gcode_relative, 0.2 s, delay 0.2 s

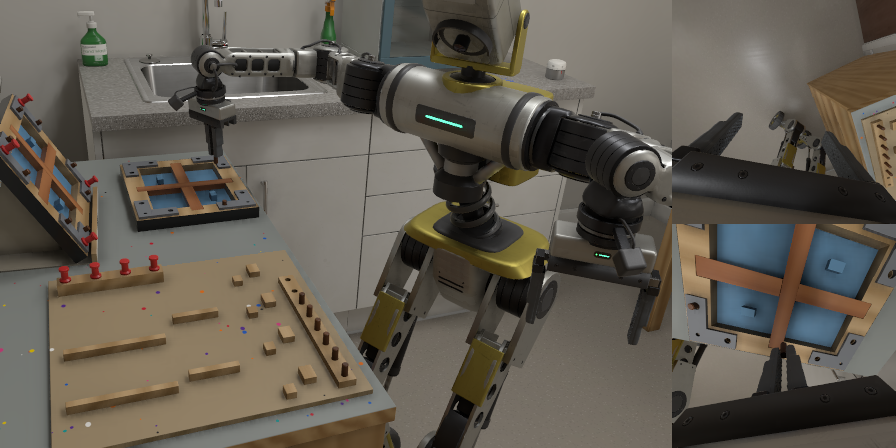R 129 -592 101, -7 0 -100, 2 -100 0, 8. L 330 370 204, 0 0 -100, 42 -91 0, 110. Base. Camera 1069 597 671, -68 -58 -45, -67 74 6

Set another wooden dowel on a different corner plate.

T1 G91 G1 X-21.3 Y-17.5 Z-11.2 A0.0 B-0.1 C-3.8 S0.2
